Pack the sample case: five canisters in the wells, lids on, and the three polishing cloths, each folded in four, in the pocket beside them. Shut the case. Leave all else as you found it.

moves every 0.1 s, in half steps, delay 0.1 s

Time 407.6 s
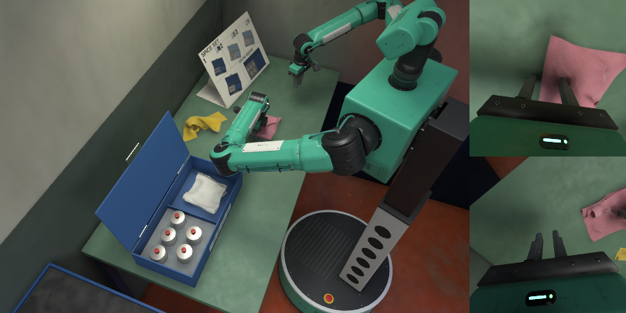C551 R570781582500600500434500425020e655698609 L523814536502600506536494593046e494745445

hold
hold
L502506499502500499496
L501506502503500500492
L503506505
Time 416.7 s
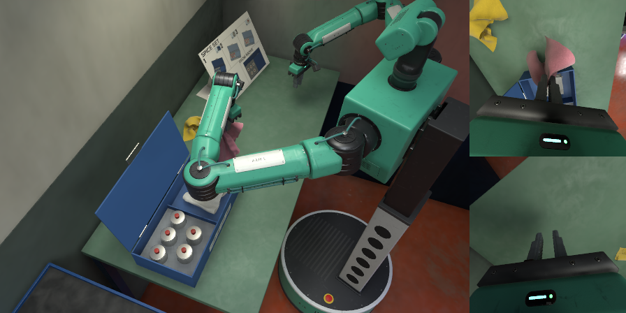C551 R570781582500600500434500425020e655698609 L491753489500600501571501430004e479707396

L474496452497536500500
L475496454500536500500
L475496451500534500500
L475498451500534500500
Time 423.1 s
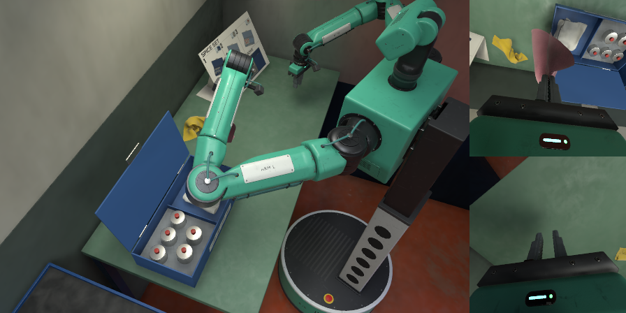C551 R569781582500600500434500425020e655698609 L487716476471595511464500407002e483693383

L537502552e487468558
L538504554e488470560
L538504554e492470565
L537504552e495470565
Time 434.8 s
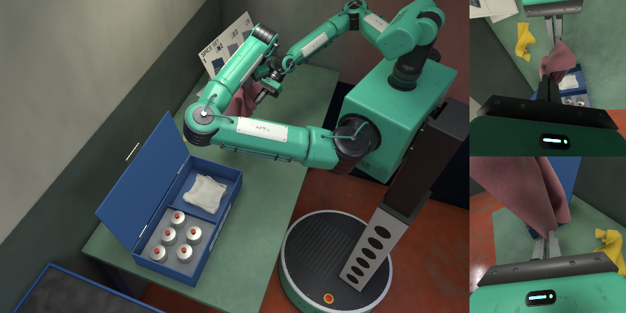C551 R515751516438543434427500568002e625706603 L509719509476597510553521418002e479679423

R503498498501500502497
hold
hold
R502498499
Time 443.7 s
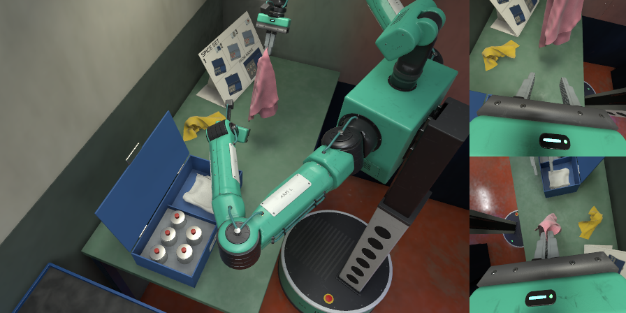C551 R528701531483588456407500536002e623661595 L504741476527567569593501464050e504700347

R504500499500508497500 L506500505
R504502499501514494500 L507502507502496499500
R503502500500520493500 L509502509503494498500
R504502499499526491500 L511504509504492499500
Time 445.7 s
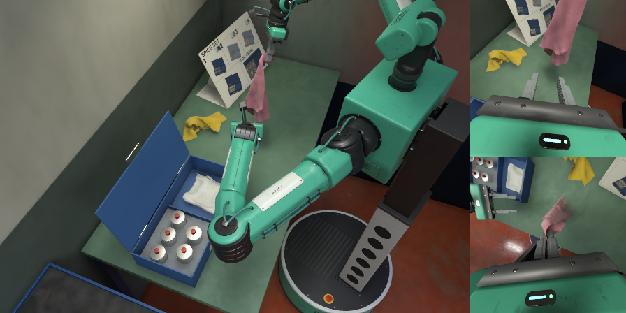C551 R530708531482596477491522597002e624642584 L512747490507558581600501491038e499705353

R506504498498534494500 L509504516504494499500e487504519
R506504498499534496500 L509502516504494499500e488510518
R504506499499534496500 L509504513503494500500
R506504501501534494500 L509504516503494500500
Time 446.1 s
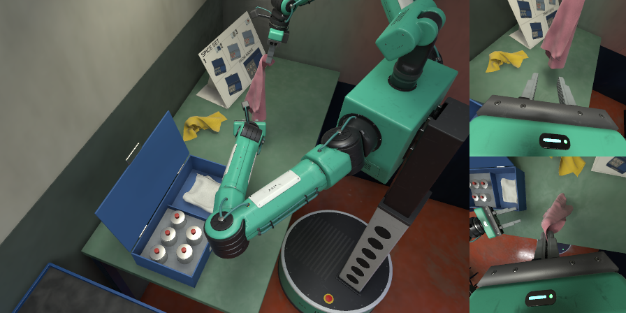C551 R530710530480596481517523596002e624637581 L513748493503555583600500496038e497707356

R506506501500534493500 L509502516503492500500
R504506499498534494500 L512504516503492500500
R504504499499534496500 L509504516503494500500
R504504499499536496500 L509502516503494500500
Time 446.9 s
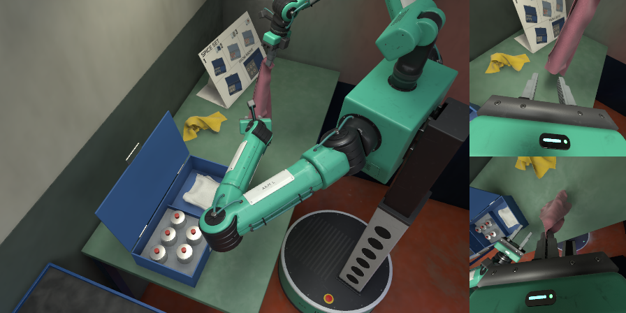C551 R531713530481598490564520574002e623628571 L516751500494552585600501507038e492715364

R503502500499524496500 L508502511503494500500
R506504501499516496500 L507500510
R506500501499510498500
R504498499500506500500 L504498502
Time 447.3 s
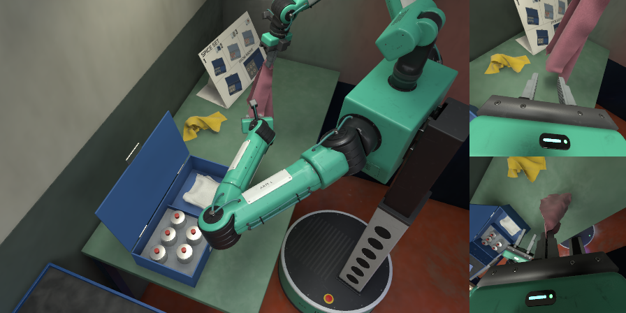C551 R531714530482598492576518563002e622625566 L517751502491550586600500510038e491719368

R504498499
hold
hold
L503500500
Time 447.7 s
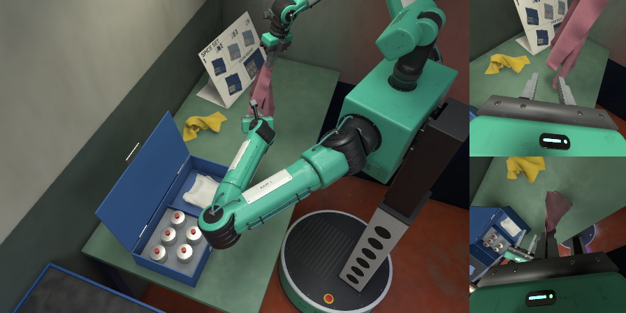C551 R531714530482598493577518561002e622624566 L517751503491550586600500510038e491719368

hold
hold
hold
hold
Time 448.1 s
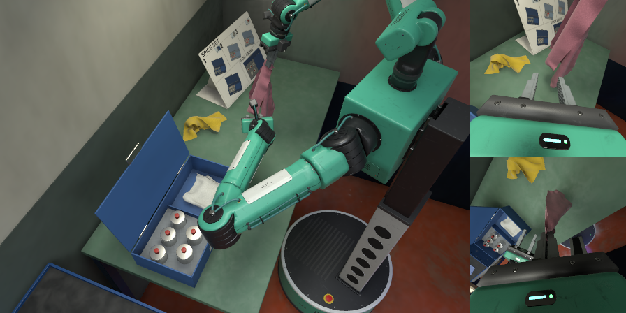C551 R531714530482598493577518561002e622624566 L517751503491550586600500510038e491719368

hold
hold
hold
hold
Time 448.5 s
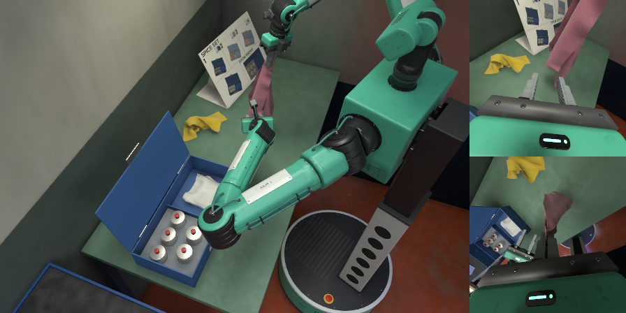C551 R531714530482598493577518561002e622624566 L517751503491550586600500510038e491719368

hold
hold
hold
hold
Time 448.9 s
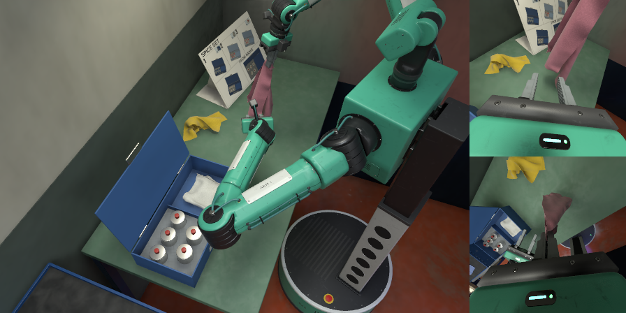C551 R531714530482598493577518561002e622624566 L517751503491550586600500510038e491719368

hold
hold
hold
hold
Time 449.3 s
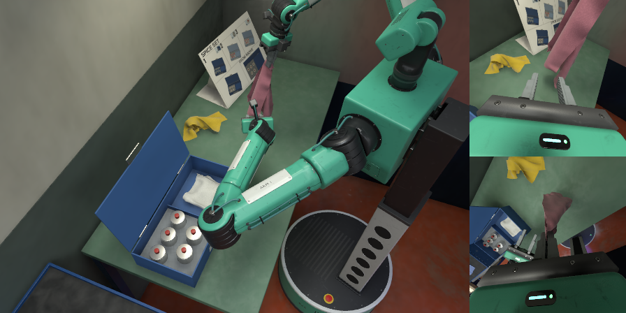C551 R531714530482598493577518561002e622624566 L517751503491550586600500510038e491719368

hold
hold
hold
hold
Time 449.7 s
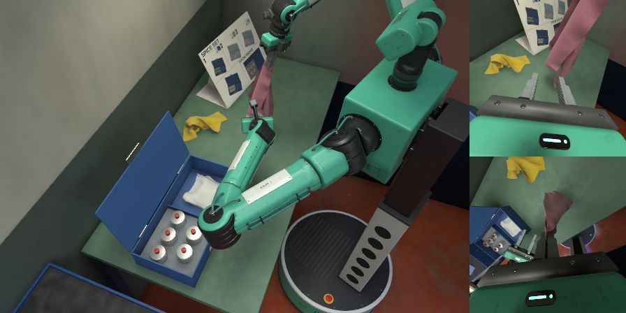C551 R531714530482598493577518561002e622624566 L517751503491550586600500510038e491719368

hold
hold
hold
hold
hold
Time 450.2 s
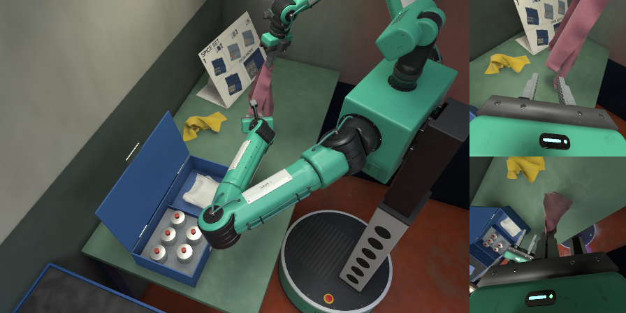C551 R531714530482598493577518561002e622624566 L517751503491550586600500510038e491719368

hold
hold
hold
hold
hold
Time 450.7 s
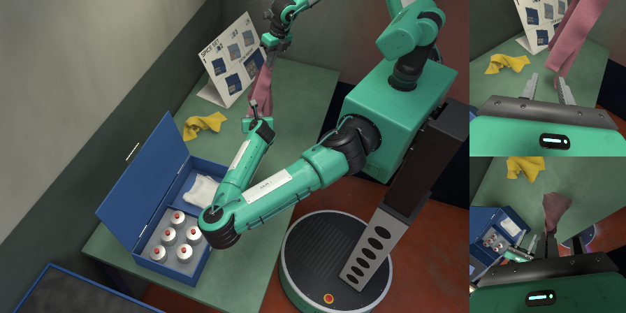C551 R531714530482598493577518561002e622624566 L517751503491550586600500510038e491719368

hold
hold
hold
R503498500498498501500
R503498500498494501500
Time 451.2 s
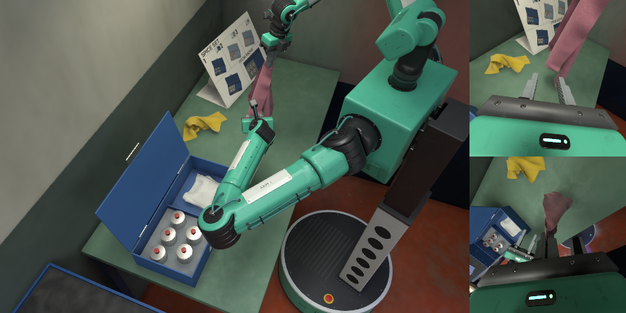C551 R531714530482598493577518561002e622624566 L517751503491550586600500510038e491719368

R504498502500488500500
R504498502500482500500
R503498500500476500500
R504500502500470500500
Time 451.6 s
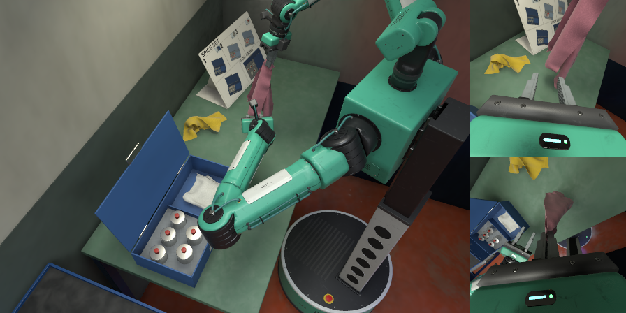C551 R531714530483598491571519568002e622626568 L517751503491550586600500510038e491719368

R504498502500468500500
R504500502500466500500
R506498501500466503500
R506498501498466501500
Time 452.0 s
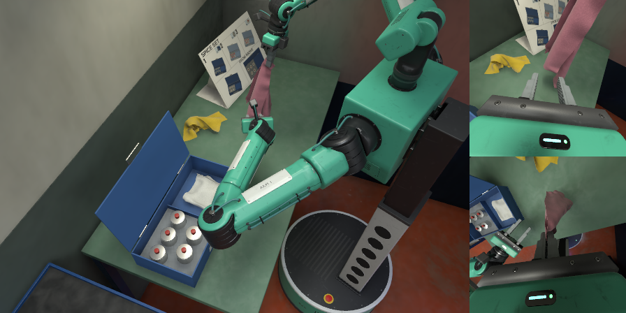C551 R531714530486598487553518583002e621631573 L517751503491550586600500510038e491719368

R504498502500466500500
R505500504500466500500e489520513
R504498502500466500500
R504498502500466500500
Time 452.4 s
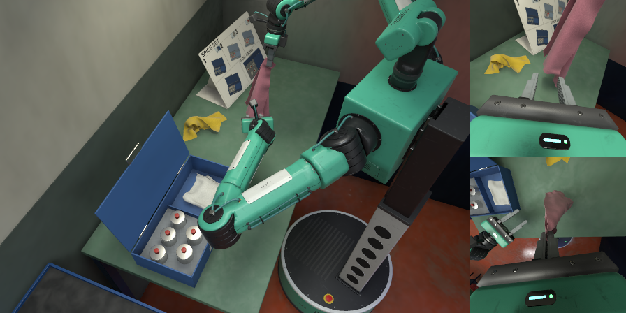C551 R531714531490598483527519594002e620636577 L517751503491550586600500510038e491719368

R504498502500466500500
R505500504500466500500
R507500503501466502500
R506498501498468501500
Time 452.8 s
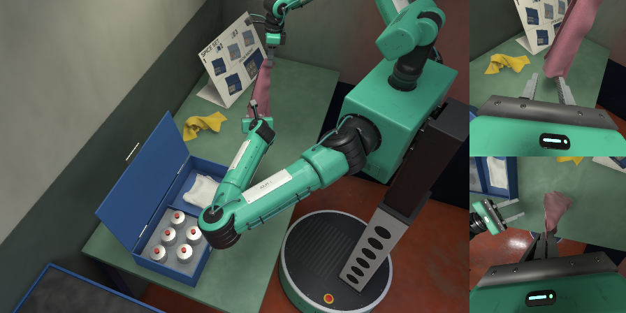C551 R531714531494598482505519598002e618640580 L517751503491550586600500510038e491719368

R504498502498468501500
R504498502500468500500
R504498502500472500500
R504498502500480500500
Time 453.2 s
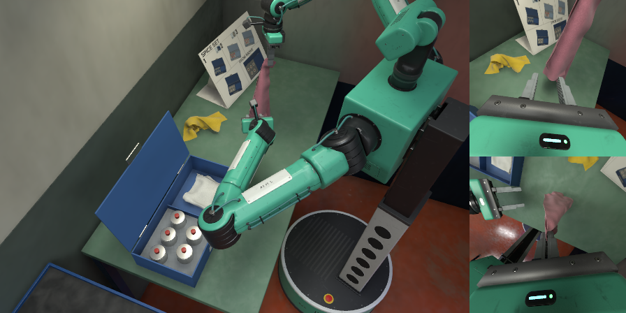C551 R532714532499598481481519596002e616645582 L517751503491550586600500510038e491719368

R506498501500486500500
R506498501500490500500
hold
hold
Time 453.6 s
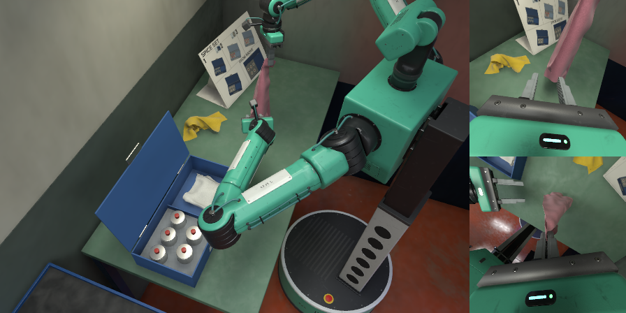C551 R532714532501598480469519593002e615646583 L517751503491550586600500510038e491719368

hold
hold
hold
hold
hold
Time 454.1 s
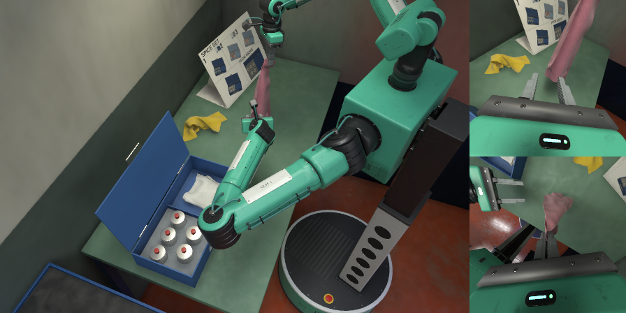C551 R532714532502598480469519593002e615646583 L517751503491550586600500510038e491719368

hold
hold
hold
hold
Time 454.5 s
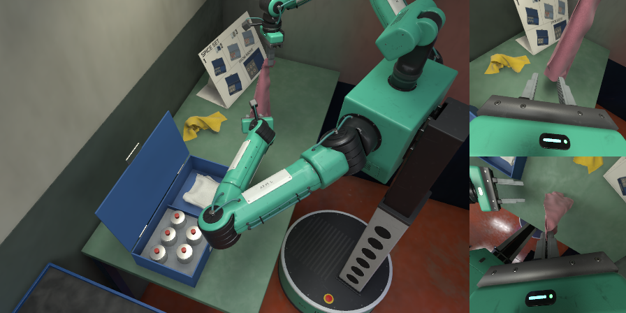C551 R532714532502598480469519593002e615646583 L517751503491550586600500510038e491719368

hold
hold
hold
hold
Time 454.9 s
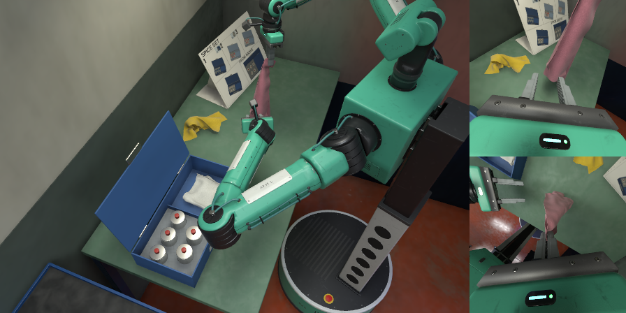C551 R532714532502598480469519593002e615646583 L517751503491550586600500510038e491719368

L503502505503498500490
L502506513
L502512523506498501500
L502516530508496501500
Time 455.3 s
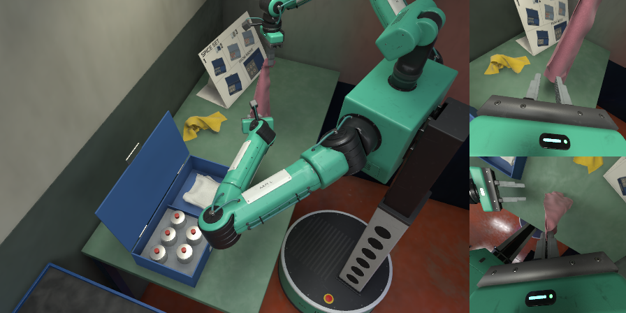C551 R532714532502598480469519593002e615646583 L517752504491549587599500511028e491721369

L502520530508496501500
L502518530508496501500e509558526
Re498496497 L502516530507496500500e522582521
L502516528506496501500e533590518
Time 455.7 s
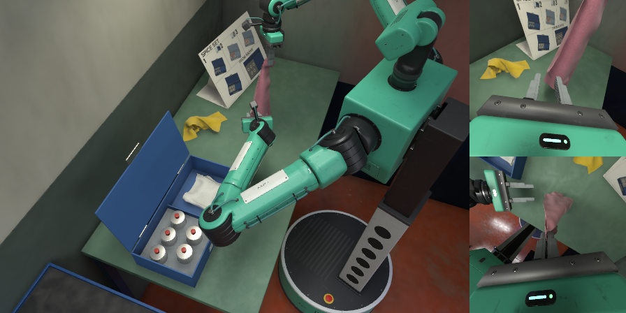C551 R532714532502598480469519593002e615646583 L516756511488544589599501513028e492730375

L503514525506496501500e528572519
L501510522e516544518
L499508520e508528521
L499506520e507526520
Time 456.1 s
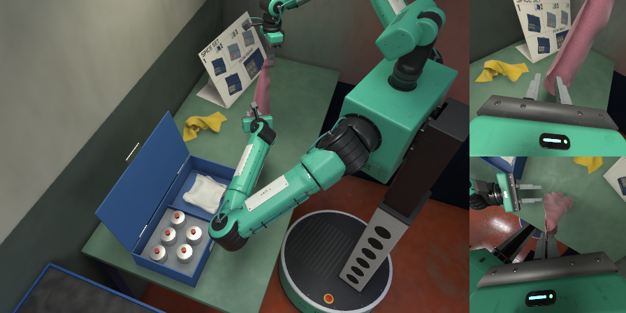C551 R532714532502598480469519593002e615646582 L516760516486541590599500515028e497745378

L499508520e507526520
L501506519e507524520
L501506519e508524519
L501506519e509524520
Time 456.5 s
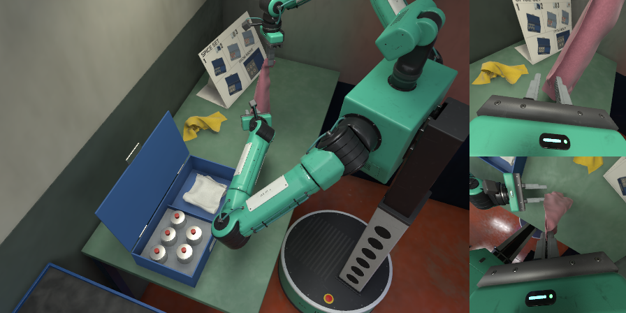C551 R532714532502598480469519593002e615646582 L515762520486541590599500516028e499751382

L500506517e508524519
L500506517e508524519
L500506514e510522515
L503502510e511518512
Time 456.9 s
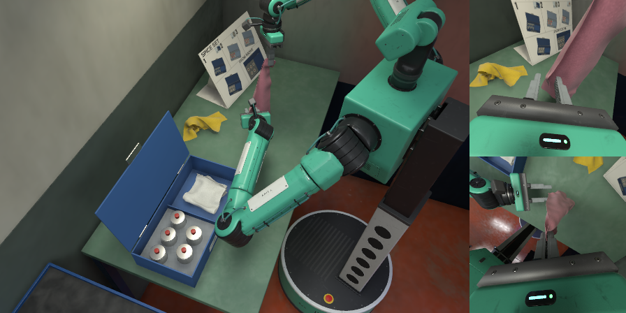C551 R532714532502598480469519593002e615646582 L515764524486541590599500516028e501756386

Le505510507
hold
hold
hold
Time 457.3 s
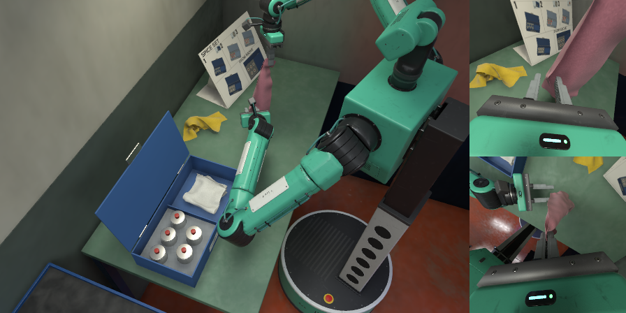C551 R532714532502598480469519593002e616646582 L515764526486541590599500516028e502758387

hold
hold
L500498500
hold
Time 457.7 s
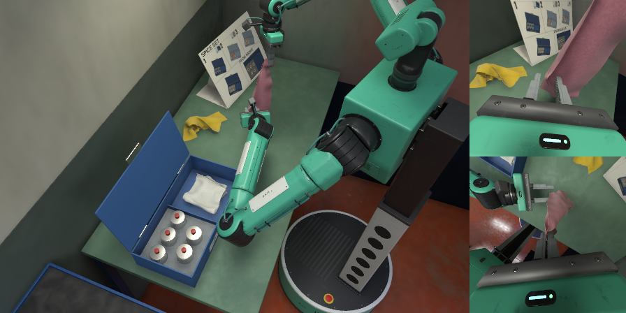C551 R532714532502598480469519593002e616646582 L515764526486541590599500516028e502758387

hold
hold
hold
hold
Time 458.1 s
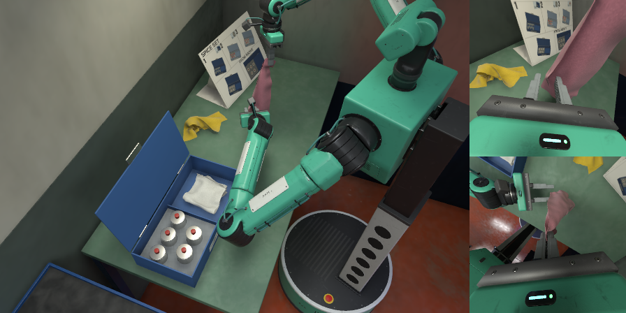C551 R532714532502598480469519593002e616646582 L514764526486541590599500516028e502758387

L502500503500500500494
L502502506500500500488
L503502508
L501502509
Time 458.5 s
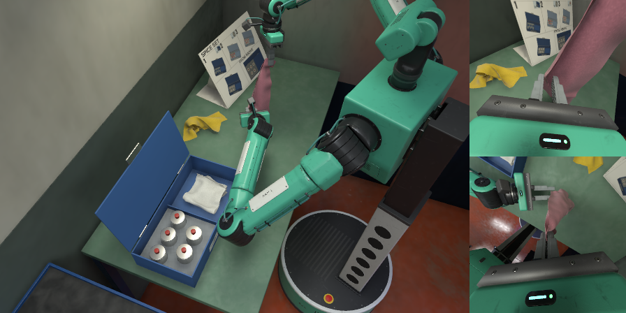C551 R532714532502598480469519593002e616646582 L514765527486541590599500516016e502758388

L501502509
L501502509
L501502509
L502502506
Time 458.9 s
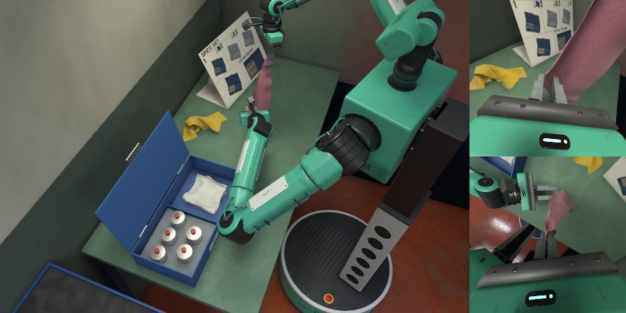C551 R532714532502598480469519593002e616646582 L514765529486541590599500516016e502760390

L502500503
hold
hold
hold
hold
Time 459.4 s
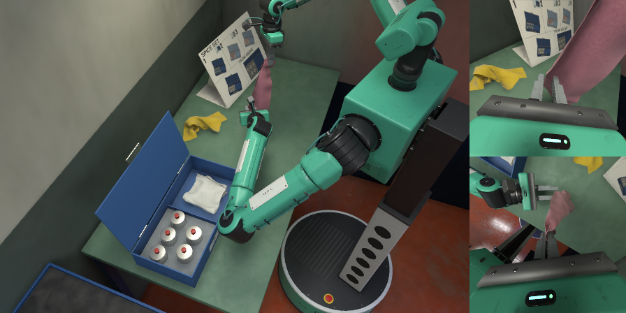C551 R532714532502598480469519593002e616646582 L514766529486541590599500516016e502760391

hold
hold
L504498499500500500493
hold
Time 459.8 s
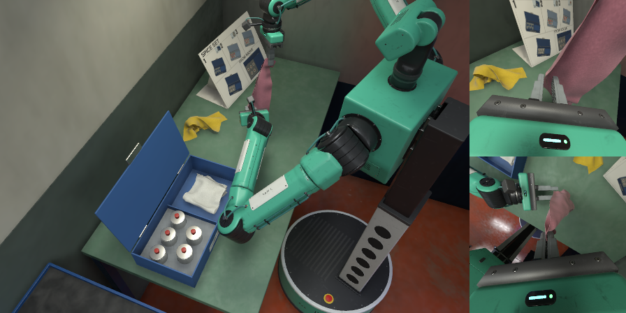C551 R532714532502598480469519593002e616646582 L514766529486541590599500516016e502760391

L503498500501500502495
hold
L503498500500500500497
hold
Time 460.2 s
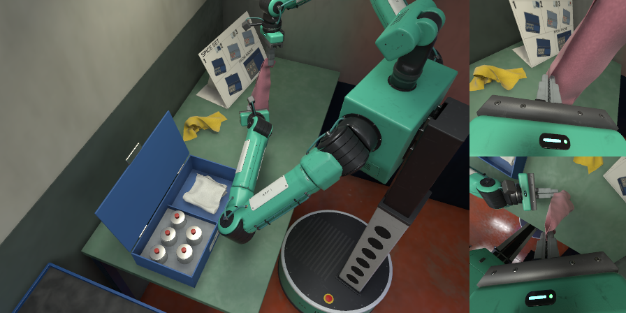C551 R532714532502598480469519593002e616646582 L514766529486540590599500516002e503760391

hold
hold
hold
hold
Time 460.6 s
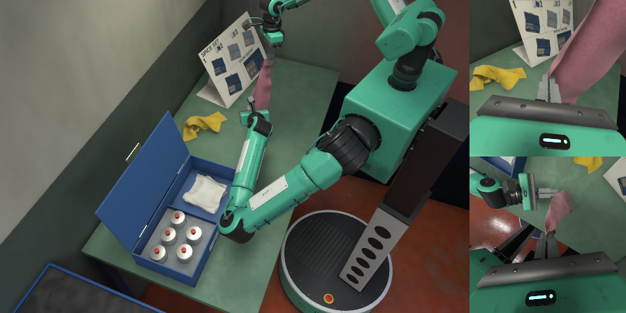C551 R532714532502598480469519593002e616646582 L514766530486540590599500516002e503760391

hold
hold
hold
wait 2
R501500502501498502500 L501498494497502500500
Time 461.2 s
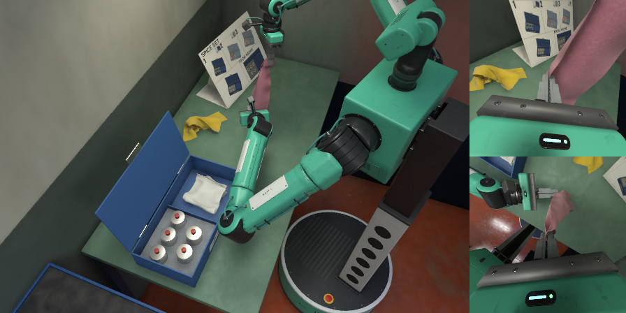C551 R532714532502598480469519593002e616646582 L514766530486540590599500516002e503760391

R501500504501496502500 L497494490493504500500
R500502507501492502500 L496490483488506501500
R500502510502490503500 L492488479486508500500
R499502513504486502500 L490486473483510500500
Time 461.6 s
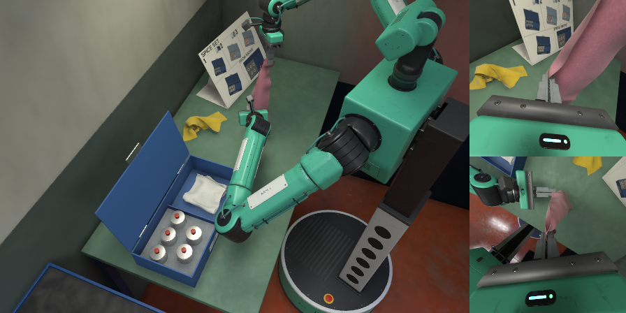C551 R531714533501598481467518593002e615646583 L513765528487544589599501514002e500756390

R499504516504482502500 L488484466478512501500
R496506518504480502500 L487482465476514500500
R497506520505482504500 L487480465477514499500
R497506520505482504500 L487480465477514499500
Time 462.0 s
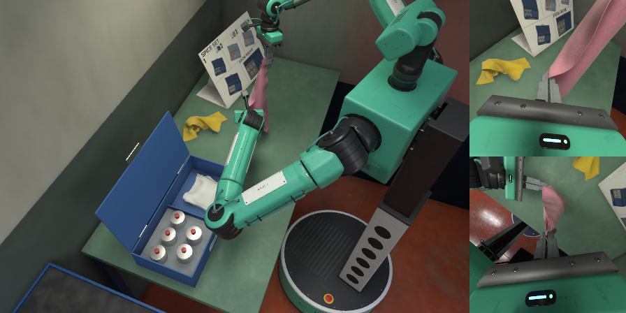C551 R530716537502599484454515588002e614648583 L510762521495558582600502505002e492743386

R497504520505480504500 L486480463476512500500
R496504518505480504500 L486480463476512500500e482450496
R496504518505480504500 L488480466477514499500e484456499
R497506520504480502500 L488476469476512500500e485464510
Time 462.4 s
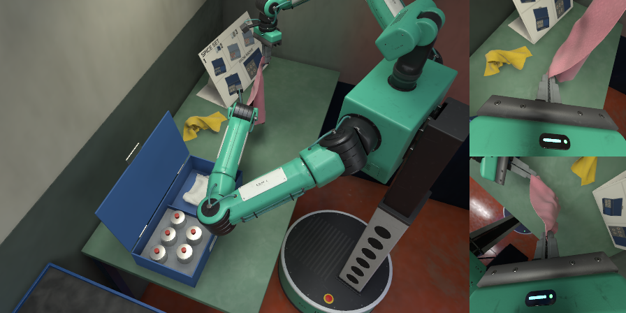C551 R529717540502599488443511582002e614650584 L507758514502569572600502496002e488731384

R497506520504480502500 L490474475475512503500e484470519
R498506521503480505500 L492470481475512506500
R496508522503480505500 L494466487472510505500
R495512523504480502500 L494462492472510505500
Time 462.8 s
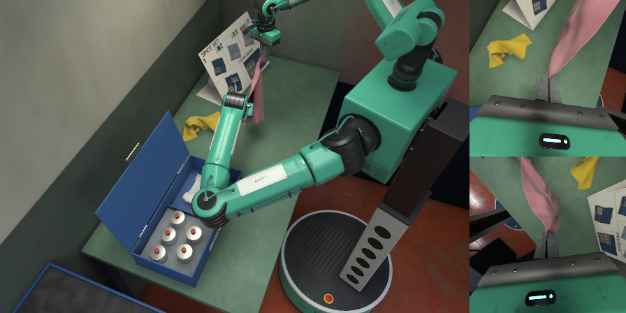C551 R527719545501600491430507571002e613652585 L503752507507583556599502485002e485724386

R493514522506480501500 L494460492473510507500
R493516522504480502500 L494462492473510507500
R495516523504480502500 L493460490471510508500
R494516526504480502500e491512501 L494460492471510508500
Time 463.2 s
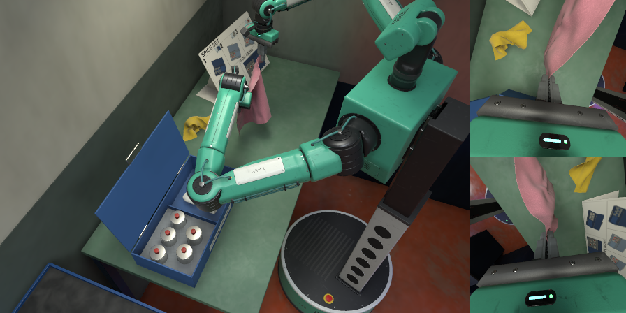C551 R525721549501600494421504561002e612655586 L502746505507591540598502479002e481718397

R493516525504478502500 L495460493473510507500
R492516523504478502500 L494458492473510507500
R493516522506482501500 L494458492474510509500e491454550
R497514520504484502500 L495464493476510507500e492440537
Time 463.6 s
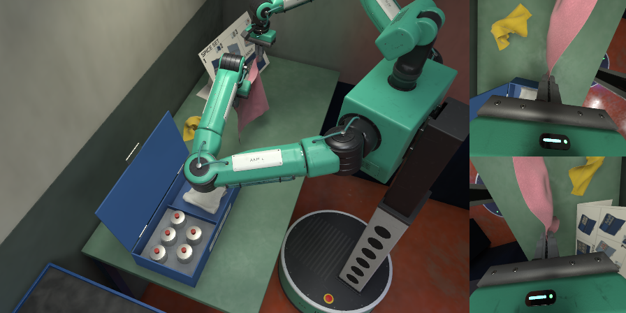C551 R522726555500600498411501546002e611658587 L500736503504599517595501470002e478711408

R499510516503486500500 L495468493479508505500e495442531
R500506510503492500500 L498478494486504505500e498456518
R499502506501494502500 L500484497492502503500e498472511
L500490497e502488506
